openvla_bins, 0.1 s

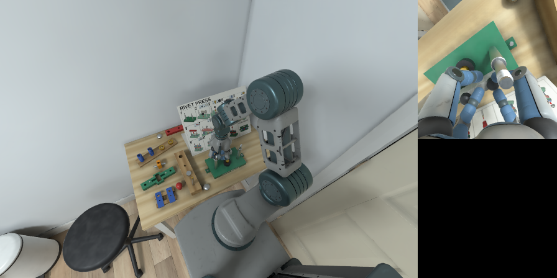R 56 83 850, 0 61 79, -61 -62 48, 34, tips 0 -24 158, 24 0 157, 0 29 159, -22 0 157. Base. Head -28 52. Camera 793, 0 -62 -79

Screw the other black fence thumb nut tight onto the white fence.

126 125 130 128 128 128 44 128 128 128 128 128 128 128 127 128 127 128 128 128 128 128 128 128
